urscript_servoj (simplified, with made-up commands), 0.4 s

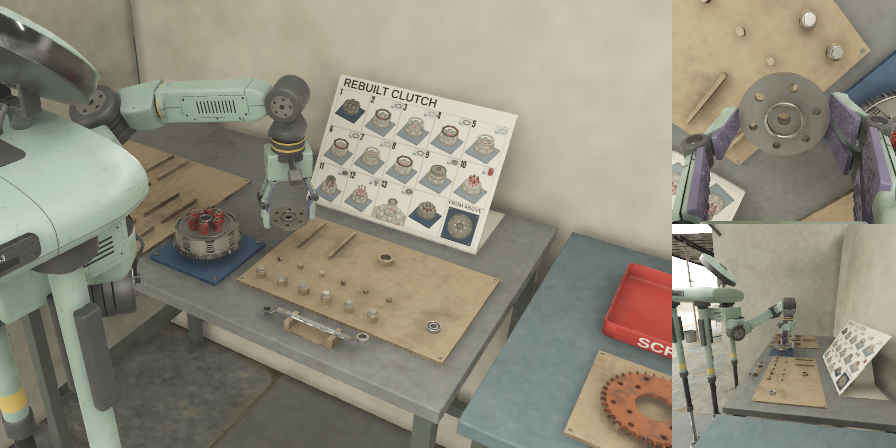R joints -54 111 70 114 65 99 64, 627 -56 110, 3 3 -100, -77 64 -1, 77. Torso joints 585. Base. Camera -301 -855 856, 68 50 -53, 61 -79 3
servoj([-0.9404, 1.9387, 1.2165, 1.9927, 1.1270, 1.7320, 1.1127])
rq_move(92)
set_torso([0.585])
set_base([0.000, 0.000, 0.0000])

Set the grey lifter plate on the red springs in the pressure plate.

servoj([-1.2300, 1.8610, 1.0854, 2.0958, 1.0609, 1.8123, 1.2500])
rq_move(102)
